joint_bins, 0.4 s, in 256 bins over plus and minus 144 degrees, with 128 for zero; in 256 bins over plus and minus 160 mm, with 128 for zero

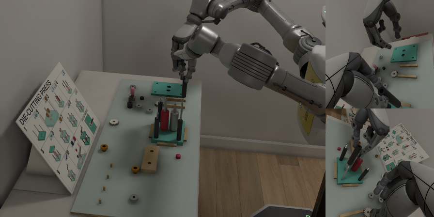R joints 93 81 -73 121 102 -54 13, 595 -207 233, 1 0 -100, 64 77 1, 29, tips 15 28 135, 25 73 136, 7 74 135, -11 44 71. L joints 114 51 -93 118 86 -43 49, 582 -44 228, -1 -3 -100, -64 77 -1, 4, tips 16 -36 134, 17 -64 136, 7 -49 68, -11 -46 60. Torso joints 588. Base. Camera 561 1412 958, 6 -86 -51, -99 -10 5

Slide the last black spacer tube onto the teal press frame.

128 128 128 128 128 128 128 72 128 128 128 128 128 128 128 128 128 128 128 128 128 128 128 128 128 128 128 0 128 128 128 128 128 128 128 128 128 128 128 128 128 128 128 128
